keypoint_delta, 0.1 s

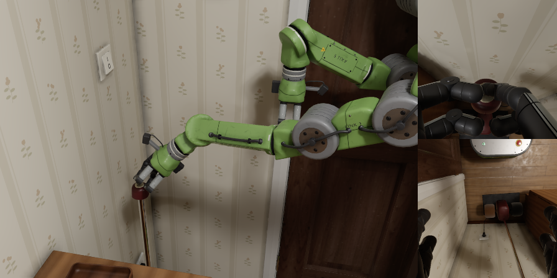R 219 562 994, 0 100 0, -21 0 -98, 126, tips 18 -74 147, 18 74 147, -18 74 147, -18 -74 147. L -196 699 933, -70 70 11, 15 0 99, 0, tips 0 0 147, 18 -11 108, -18 -11 108, -18 11 108. Camera 1611, 0 52 86, 100 0 0

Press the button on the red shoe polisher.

R501500500499499500499500500 L501502500501500499501500499t499503501i500499500m500500500r500500500
